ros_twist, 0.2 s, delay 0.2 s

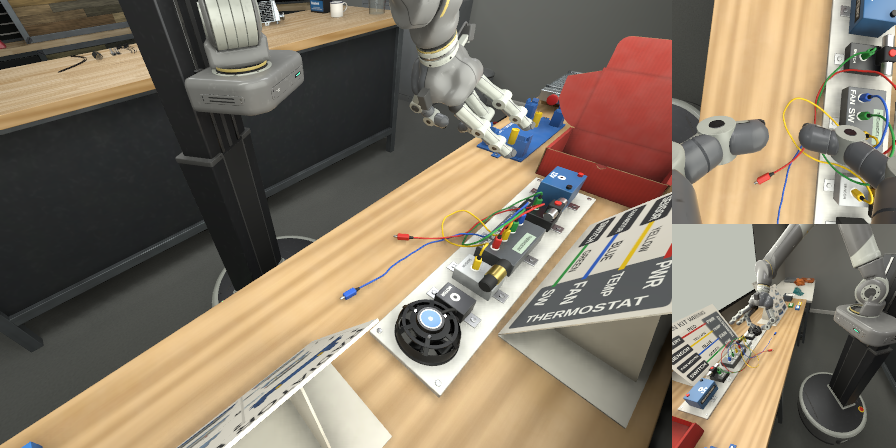R 580 -93 1069, 28 43 -86, 88 -46 6, 22, tips 0 -24 158, 30 124 157, 0 22 160, -30 122 160. Base. Camera 544 -733 1356, -25 70 -67, 95 29 -5

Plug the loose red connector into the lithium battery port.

twist: {linear: {x: -0.033, y: -0.016, z: -0.014}, angular: {x: -0.02, y: 0.00, z: 0.70}}
gripper: {position: 0.022}
thumb: {thumb_x: 0.000, thumb_y: 0.000, thumb_z: 0.000}
index: {index_x: 0.000, index_y: 0.000, index_z: 0.000}
middle: {middle_x: 0.000, middle_y: 0.000, middle_z: 0.000}
ring: {ring_x: 0.000, ring_y: 0.000, ring_z: 0.000}
cmd_vel: {linear: {x: 0.000, y: 0.000}, angular: {z: 0.00}}
